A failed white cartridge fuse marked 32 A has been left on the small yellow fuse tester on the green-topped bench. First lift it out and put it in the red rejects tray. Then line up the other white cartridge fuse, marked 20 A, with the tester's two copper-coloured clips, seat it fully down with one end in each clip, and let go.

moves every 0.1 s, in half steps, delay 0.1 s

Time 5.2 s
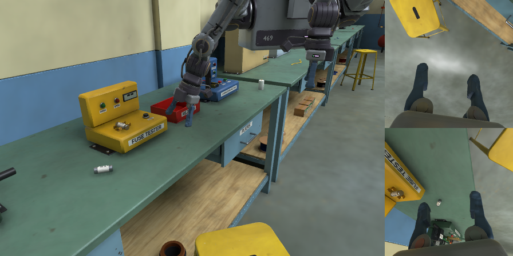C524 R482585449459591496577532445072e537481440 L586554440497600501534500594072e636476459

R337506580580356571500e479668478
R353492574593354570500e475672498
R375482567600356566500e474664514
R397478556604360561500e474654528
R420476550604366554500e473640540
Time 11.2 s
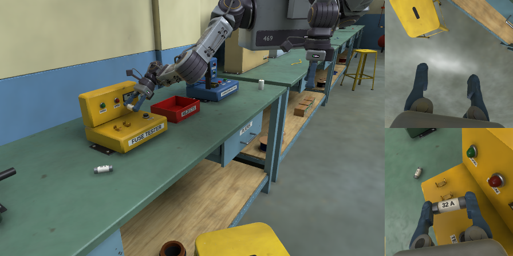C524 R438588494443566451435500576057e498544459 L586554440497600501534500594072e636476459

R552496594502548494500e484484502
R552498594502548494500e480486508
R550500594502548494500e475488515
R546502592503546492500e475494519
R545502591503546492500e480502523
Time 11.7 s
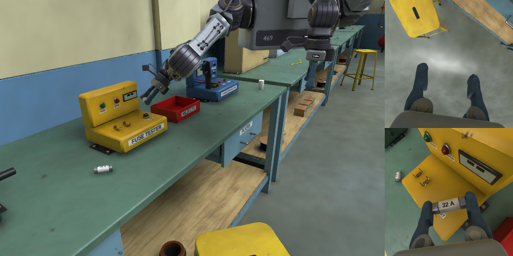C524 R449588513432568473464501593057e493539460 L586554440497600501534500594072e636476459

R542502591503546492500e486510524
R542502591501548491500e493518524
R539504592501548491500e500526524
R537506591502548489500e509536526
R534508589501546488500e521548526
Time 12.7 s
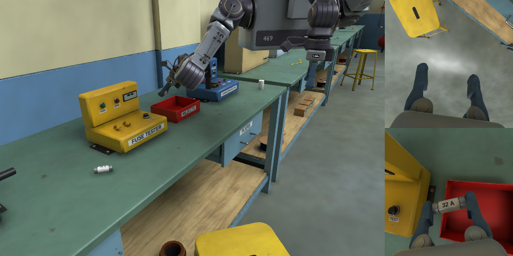C524 R464591549440578517530502596057e497553472 L586554440497600501534500594072e636476459

R517572572500536490500
R510598553500528493500
R502608533
R498602518
R497584508
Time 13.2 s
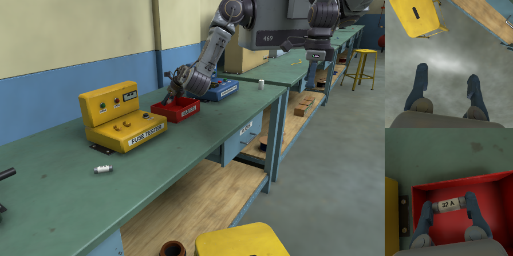C524 R466608561449581528549501587057e503561481 L586554440497600501534500594072e636476459

R499564502
R501540498
hold
R500506500
hold
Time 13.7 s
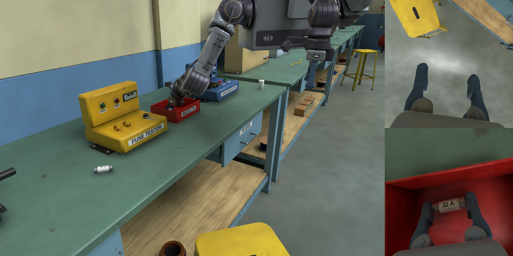C524 R466619562449581529549500587057e502561483 L586554440497600501534500594072e636476459

hold
R500500500500500500515
hold
hold
hold
hold
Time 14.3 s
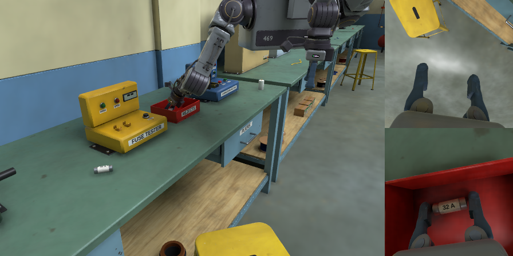C524 R466619562449581529549500587071e502561483 L586554440497600501534500594072e636476459

hold
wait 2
R504468498
R508434496
R512400489
R513384480500498500500
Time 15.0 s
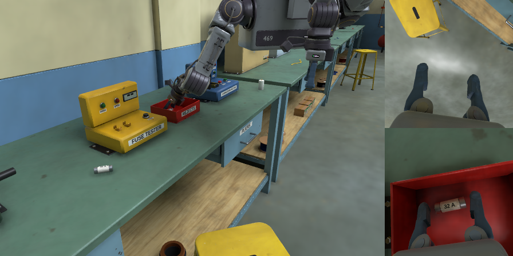C524 R467615562449581529549500587072e502561482 L586554440497600501534500594072e636476459

R505388453501492503500
R496404420501484506500
R483434389500478507500
R475458369499474509500
R471476362500472510500
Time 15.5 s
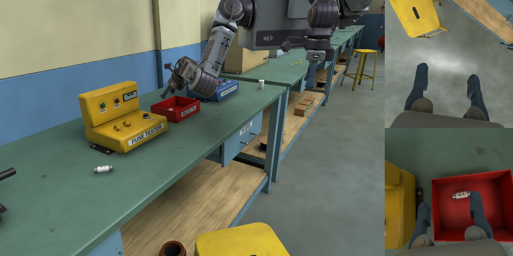C524 R467594550446580526543500590072e509560471 L586554440497600501534500594072e636476459

R467484359500472510500e537434402
R463486359500472510500e570452422
R457486357500474510500e601472448
R452488356499474509500
R449492354499476509500
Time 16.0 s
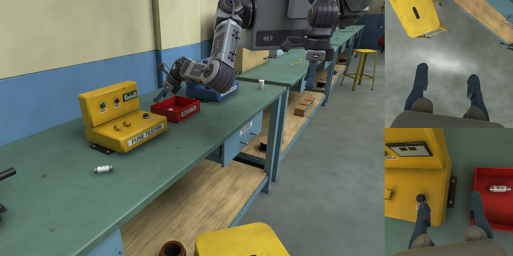C524 R461590522437576516526501597072e522550453 L586554440497600501534500594072e636476459

R447494358500476507500
R446496362500478507500
R446498366500478507500
R446500369500478507500
R446498369500478507500
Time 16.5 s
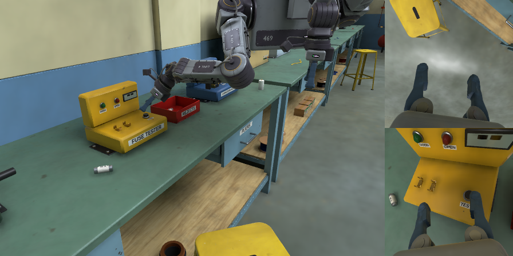C524 R450589493431572505509502600072e534544448 L586554440497600501534500594072e636476459

R446496369500478507500
R447496365500478507500
R445498364500478507500e490486490
R445498364500478507500
R443500367500478507500
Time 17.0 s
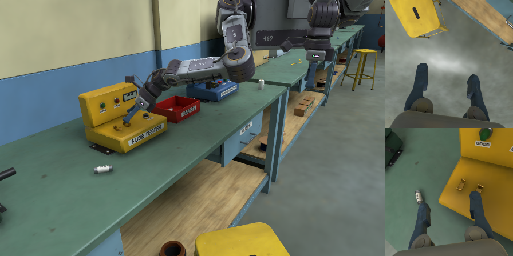C524 R438589465428569494493502600072e533539444 L586554440497600501534500594072e636476459

R443506370500478507500
R447520375500480507500
R458550394500482507500
R471578418499486504500
R485592451
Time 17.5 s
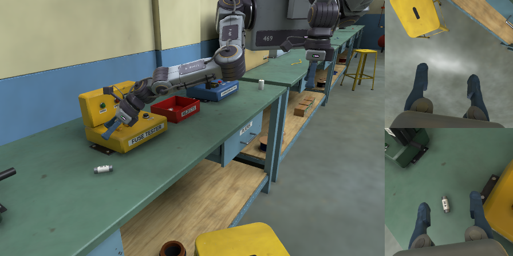C524 R427592438426566484479500598072e526538444 L586554440497600501534500594072e637476459

R494586477
R499560494
hold
hold
hold
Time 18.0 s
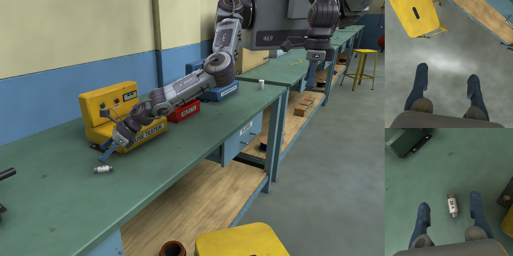C524 R425606432426565482476500597072e520544449 L586554440497600501534500594072e637476459

hold
hold
hold
R494520498500500500470
R491540496
R489554498
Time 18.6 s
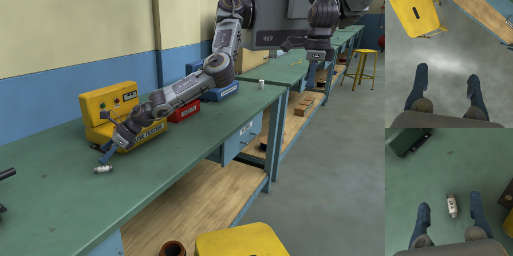C524 R424608432426565481476500597072e519544449 L586554440497600501534500594072e636476459

R491556499
R496550499
R497542501
R499526502
hold
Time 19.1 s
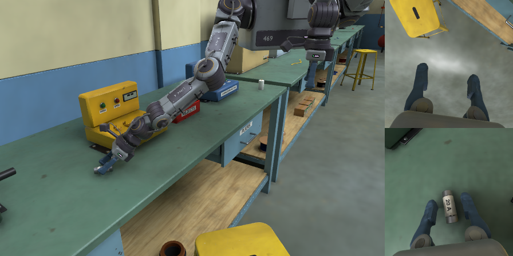C524 R423619431426565482476500597042e513549455 L586554440497600501534500594072e637476459

hold
hold
hold
R500500500500500500460
R500500500500500500460
R500500500500500500460
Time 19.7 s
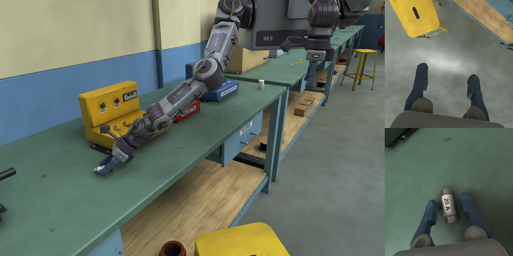C524 R423620432426565481476500597039e512549456 L586554440497600501534500594072e636476459

hold
hold
hold
hold
hold
